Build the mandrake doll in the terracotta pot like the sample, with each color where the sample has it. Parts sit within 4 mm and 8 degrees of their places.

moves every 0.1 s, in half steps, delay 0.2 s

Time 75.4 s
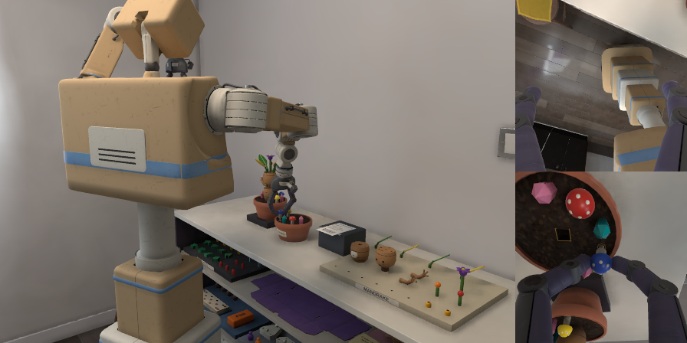C513 R520622626493598519408501460019t500482645i500517646e531534562 L426521649500600500587500450126t500575646i500426647e390461605

R498504497
R499506496
R499508496
R498506497
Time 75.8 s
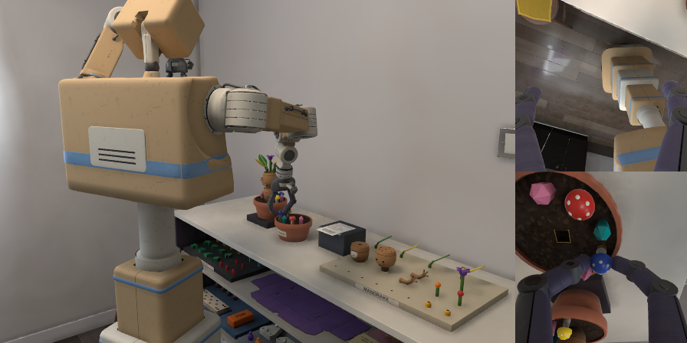C513 R520623626493598519408501460019t500482645i500517646e531535562 L426521649500600500587500450126t500575646i500426647e390461605

R498502497
hold
hold
Rt500510496i500486495
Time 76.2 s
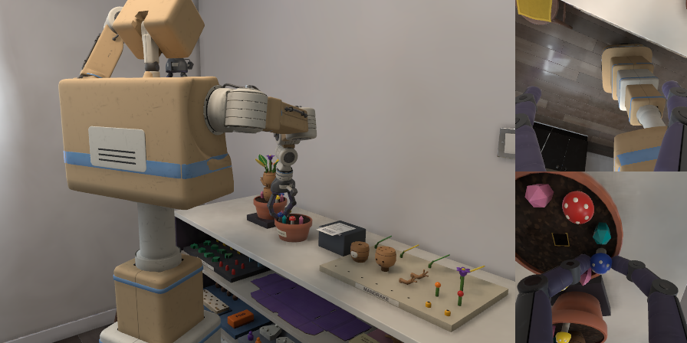C513 R520624626493598519408501460019t500482645i500517646e530536562 L426521649500600500587500450126t500575646i500426647e390461605

R499494496t500504499i500494499
Rt500499500i500501500
Rt500497500i500503500
Rt500495500i500504500
R498494497t500484500i500516500
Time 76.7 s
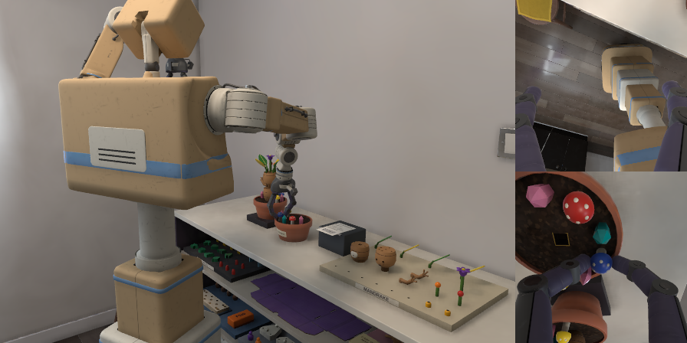C513 R520624626493598519408502460022t500480646i500519647e531536562 L426521649500600500587500450126t500575646i500426647e390461605

R498480497t500479500i500522500
R499462496i500518500
R505444489t500492500
R517436478501498502500
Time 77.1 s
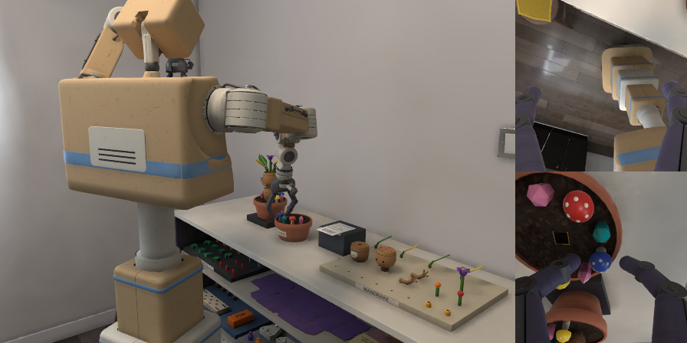C513 R520622626493598520408502460057t500462646i500535647e532534562 L426521649500600500587500450126t500575646i500426647e390461605

R541450451502496503500
R569470424505492504500e588484423
R586490407506490505500e592494401
R589502400507488507500e583498395
